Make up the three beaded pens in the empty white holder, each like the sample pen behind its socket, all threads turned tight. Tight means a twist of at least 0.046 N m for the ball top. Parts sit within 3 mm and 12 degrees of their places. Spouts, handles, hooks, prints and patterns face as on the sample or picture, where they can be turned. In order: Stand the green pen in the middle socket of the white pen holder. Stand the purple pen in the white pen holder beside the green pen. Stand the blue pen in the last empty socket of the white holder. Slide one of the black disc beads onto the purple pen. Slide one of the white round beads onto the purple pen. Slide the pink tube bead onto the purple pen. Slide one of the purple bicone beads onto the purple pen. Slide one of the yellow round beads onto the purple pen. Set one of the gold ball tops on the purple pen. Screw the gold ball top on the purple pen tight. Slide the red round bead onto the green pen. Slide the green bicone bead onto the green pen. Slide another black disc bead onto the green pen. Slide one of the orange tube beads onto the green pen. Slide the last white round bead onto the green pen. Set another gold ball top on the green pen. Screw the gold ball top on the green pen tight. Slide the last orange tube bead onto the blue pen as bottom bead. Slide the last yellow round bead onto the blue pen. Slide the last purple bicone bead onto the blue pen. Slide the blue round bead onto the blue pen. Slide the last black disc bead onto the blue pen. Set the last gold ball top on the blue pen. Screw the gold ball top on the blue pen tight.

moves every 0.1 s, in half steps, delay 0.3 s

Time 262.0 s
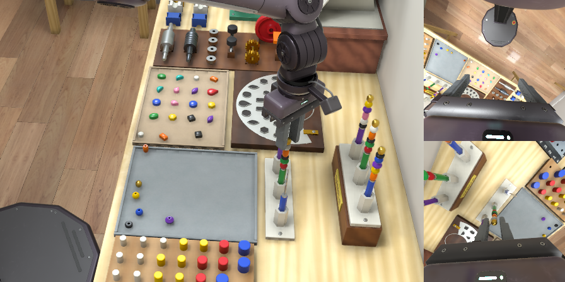C544 R541693448500600500446500416023e469601438 L431632524500600500457500590110e377539579

R494500501500394500500e504504509
R496498501500392498500e501508506
R496496499500392498500
R494496499500392500500e504508507
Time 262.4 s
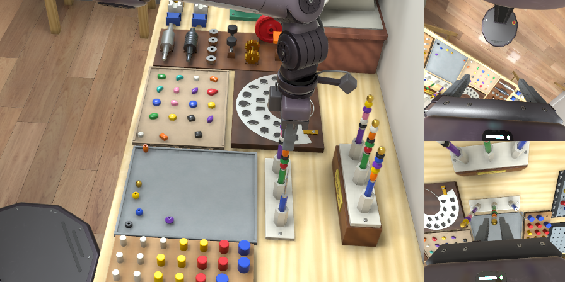C544 R541693448500600500515500401023e469601438 L431632524500600500457500590110e376540579

R494496501500392500500
R494500501500394500484e503506512
R496498501500394500500
R496496501500400500500
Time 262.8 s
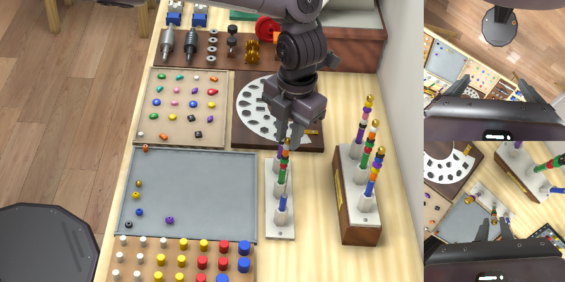C544 R541693448500600500583500445023e469601438 L431632524500600500457500590110e376539579

R496496501500438500500
R494496501500480500500
hold
R494498501500500500495
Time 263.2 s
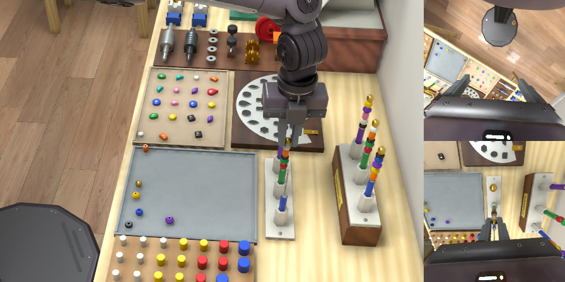C544 R541693448500600500598500519012e469599438 L431632524500600500457500590110e376540579

hold
hold
hold
R496498501500546500500
R496496501500592500500
